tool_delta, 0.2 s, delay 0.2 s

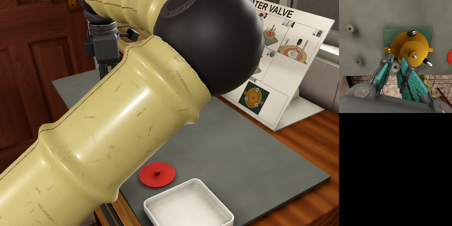R -167 405 779, 0 100 1, 20 1 -98, 20. Camera 1405, -2 53 85, 100 5 0

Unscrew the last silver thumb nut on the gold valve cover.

R501502499500500537510
